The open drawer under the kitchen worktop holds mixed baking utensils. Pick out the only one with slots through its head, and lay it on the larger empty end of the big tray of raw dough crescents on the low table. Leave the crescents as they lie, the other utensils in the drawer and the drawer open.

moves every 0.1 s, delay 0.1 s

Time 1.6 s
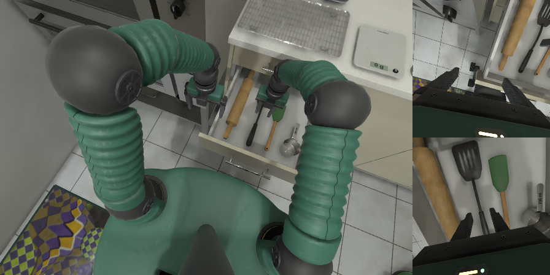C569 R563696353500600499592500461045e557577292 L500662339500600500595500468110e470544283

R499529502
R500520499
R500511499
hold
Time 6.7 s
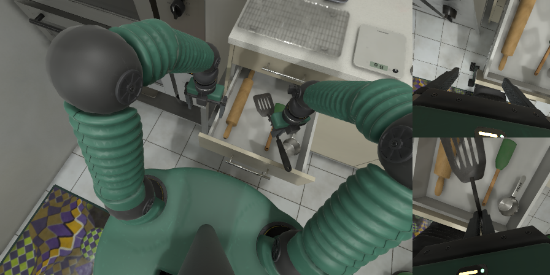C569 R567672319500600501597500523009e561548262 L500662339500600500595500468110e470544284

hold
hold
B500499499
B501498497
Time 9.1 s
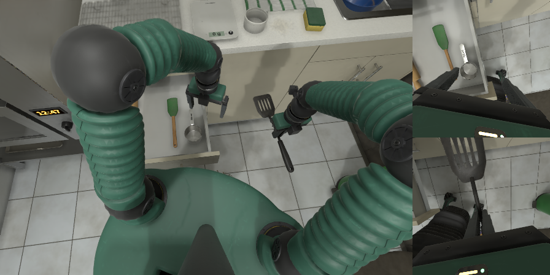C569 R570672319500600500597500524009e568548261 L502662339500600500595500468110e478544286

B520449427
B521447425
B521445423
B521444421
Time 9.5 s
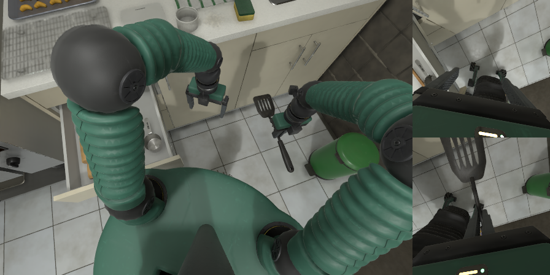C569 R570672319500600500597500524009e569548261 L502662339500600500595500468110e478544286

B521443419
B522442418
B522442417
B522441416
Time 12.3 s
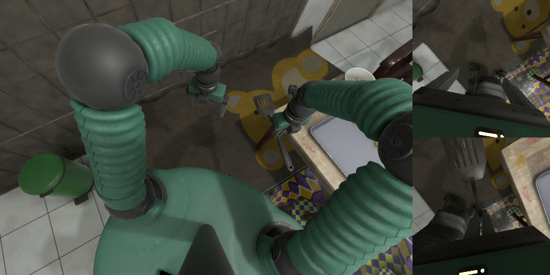C569 R569672321500600501597500524009e567549264 L502662341500600500595500468110e476545289

B517459443
B515462446
B514465449
B513467452
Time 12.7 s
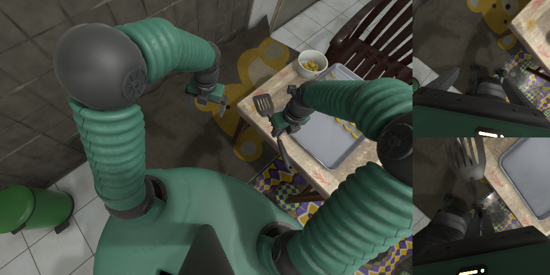C569 R568672320500600500597500524009e564549264 L501663341500600500595500468110e474545288

B513470455
B512472458
B511474462
B510476466
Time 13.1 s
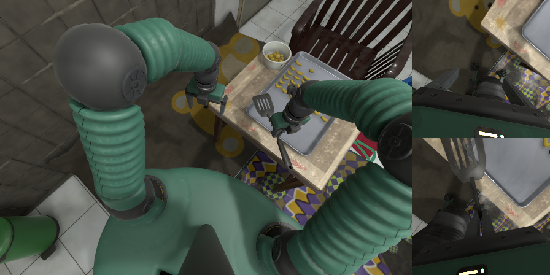C569 R568672321500600501597500524009e564549264 L501663341500600500595500468110e473545288

B509479470
B508481473
B507484477
B506487481
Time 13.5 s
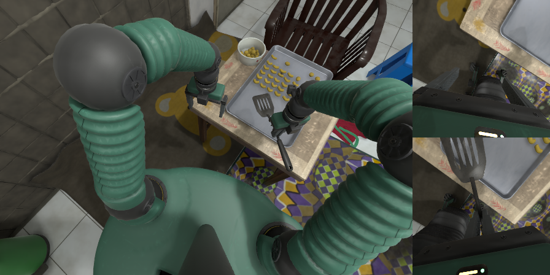C569 R568672321500600501597500524009e563549265 L501663341500600500595500468110e472545288

B505490485
B504492489
B502495492
hold
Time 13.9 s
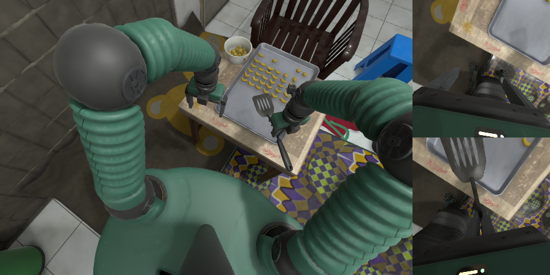C569 R568672321500600501597500524009e562549265 L501663341500600500595500468110e471545288

hold
hold
hold
hold
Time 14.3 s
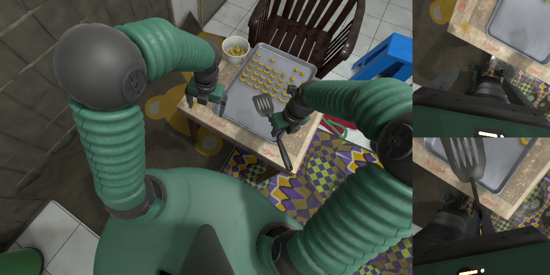C569 R568672321500600501597500524009e562549265 L501663341500600500595500468110e471545288

hold
R500501506500498500500
R499502515500496500500
R499506528500494500500
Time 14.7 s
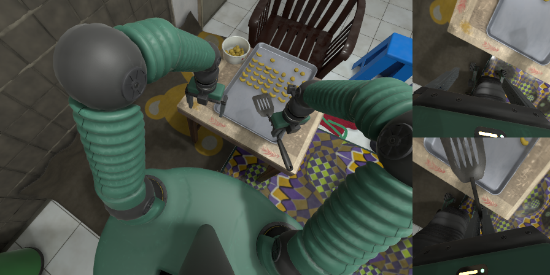C569 R568673323500600500597500526009e563550268 L501663341500600500595500468110e471545288

R499510539500493500500
R499514547501492500500
R499519549501492500500
R499524548501491500500
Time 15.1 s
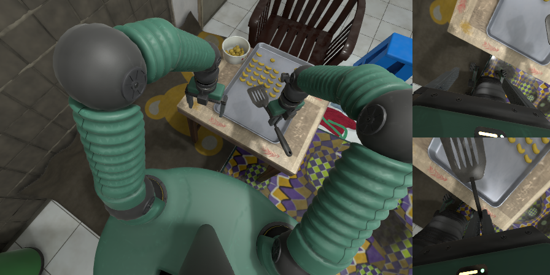C569 R568677339500600499593500536009e565562281 L501663341500600500595500468110e471545288

R499529545502491500500
R499534542502492499500
R499538538502492499500
R499541532501493500500
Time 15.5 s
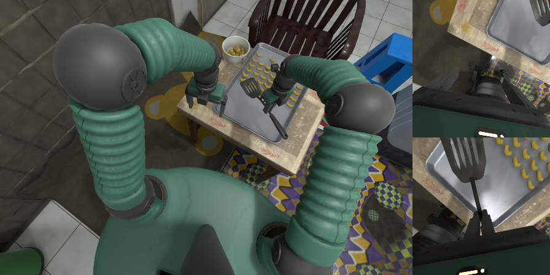C569 R567690358500600499588500547009e565581295 L501663341500600500595500468110e471545288

R500542525501494500500
R500538516502495500500
R500532509
R500523504501499500500
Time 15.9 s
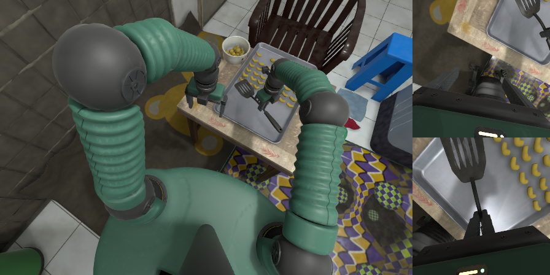C569 R567706367500600500584500554009e565598301 L501663341500600500595500468110e471545287

R500515501
R500507500
hold
hold
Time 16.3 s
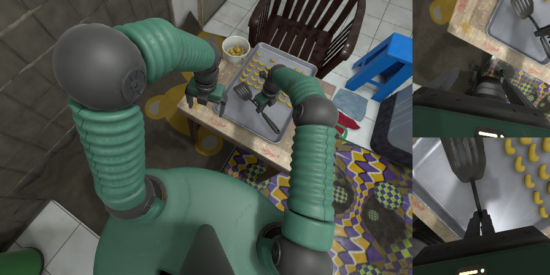C569 R567712368500600500584500555009e565601302 L501663341500600500595500468110e471545287

R499508499
R499516499
R500521498
R500521499
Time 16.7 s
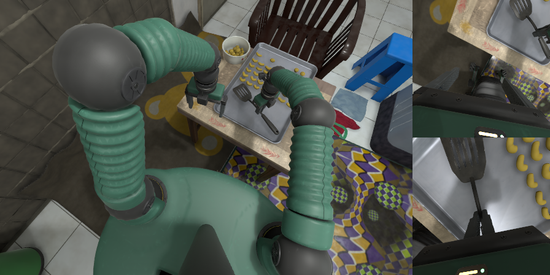C569 R567716368500600500584500555009e565606303 L501663341500600500595500468110e471545287

R500517499
R500512499
hold
hold
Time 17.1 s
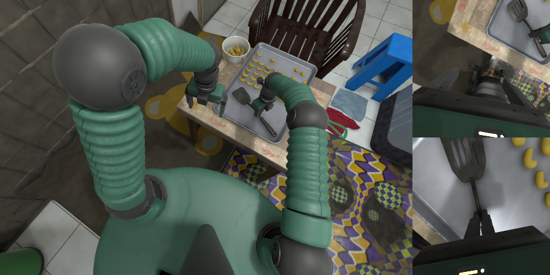C569 R567723368500600500584500555009e565610304 L501663341500600500595500468110e471545287

hold
R499501499500500500540
R499501499500500500540
R500501499500500500540
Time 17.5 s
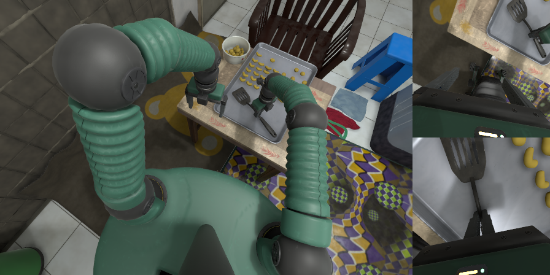C569 R567723368500600500584500555023e565610304 L501663341500600500595500468110e471545288

R500500500500500500537
R500500499
hold
hold
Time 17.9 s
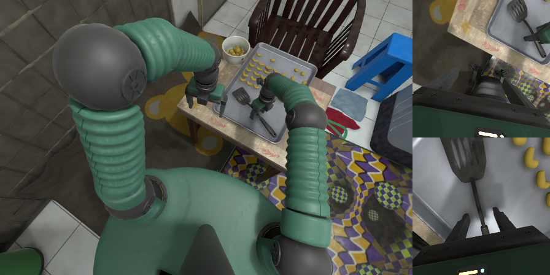C569 R567723368500600500584500555060e565610304 L501663341500600500595500468110e471545288

hold
R500497500
R500490499
R499477498
R499464496
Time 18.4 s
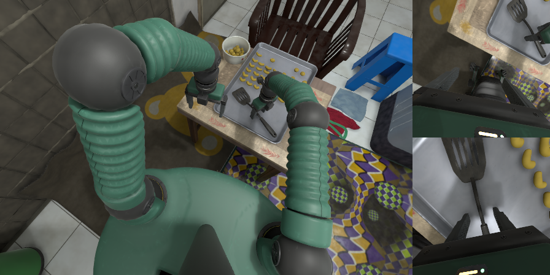C569 R567718368500600500584500555060e565606303 L501663341500600500595500468110e471545287

R498455493
R496451488
R495455485
R495464485
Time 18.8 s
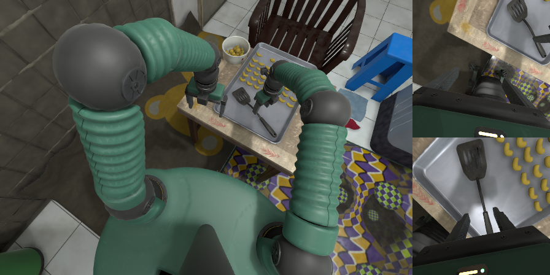C569 R566699364500600501584500555060e565587298 L501663341500600500595500468110e471545288

R496474487
R497484490
R498492493
hold
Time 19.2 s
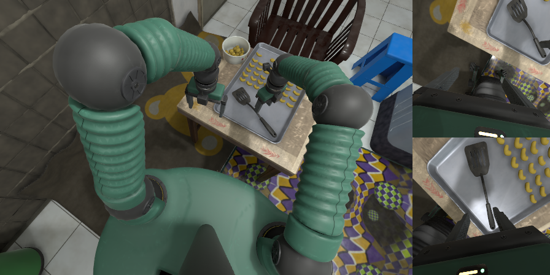C569 R564690360500600500584500555060e564579295 L501663341500600500595500468110e471545288

hold
R500500499
R500500499
hold
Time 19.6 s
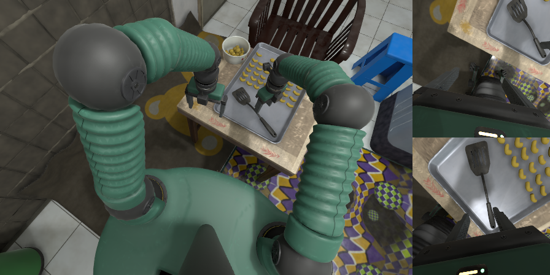C569 R564690360500600500584500555060e564579294 L501663341500600500595500468110e471545288

hold
hold
hold
hold
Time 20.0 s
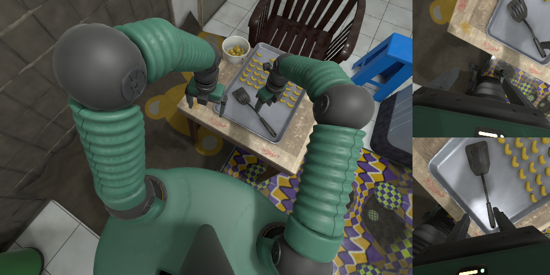C569 R564690360500600500584500555060e564579294 L501663341500600500595500468110e471545288

hold
hold
hold
hold
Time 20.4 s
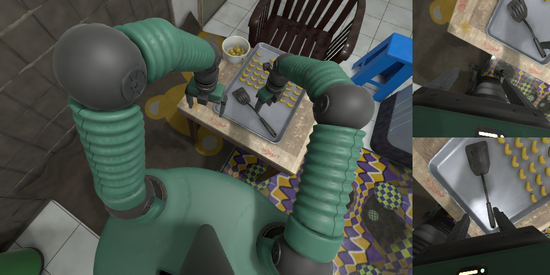C569 R564690360500600500584500555060e564579294 L501663341500600500595500468110e471545288

done
